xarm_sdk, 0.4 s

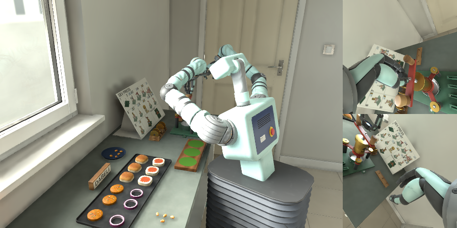R 555 -416 1088, 0 0 -100, 76 65 0, 33, tips 12 16 104, 18 62 106, 3 62 105. L 518 -141 1056, -1 0 -100, -94 34 1, 13, tips 14 -25 104, 18 -50 105, 3 -51 105. Base. Camera -438 1160 1531, 60 -71 -36, -76 -65 1
right.set_servo_cartesian([554.5, -415.5, 1088.5, 179.8, 0.1, 130.2])
right.set_gripper_position(346)
right.move_thumb(12.3, 16.3, 104.4)
right.move_index(17.7, 61.9, 105.7)
right.move_middle(3.1, 61.6, 105.1)
left.set_servo_cartesian([517.6, -140.9, 1055.5, 179.4, 0.1, -109.8])
left.set_gripper_position(141)
left.move_thumb(13.8, -25.0, 104.3)
left.move_index(17.9, -50.5, 105.4)
left.move_middle(3.5, -51.4, 105.3)
base.move(0.0, 0.0, 0.0)

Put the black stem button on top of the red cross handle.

right.set_servo_cartesian([554.1, -415.4, 1088.8, 179.8, 0.1, 130.2])
right.move_thumb(12.4, 16.4, 104.4)
right.move_index(17.6, 62.1, 105.7)
right.move_middle(3.1, 61.7, 105.0)
left.set_servo_cartesian([517.7, -142.2, 1053.4, 179.5, -0.2, -109.9])
left.set_gripper_position(1)
left.move_thumb(15.5, -41.3, 99.1)
left.move_index(17.5, -38.9, 101.6)
left.move_middle(3.7, -46.4, 103.3)
base.move(0.0, -0.2, 0.0)
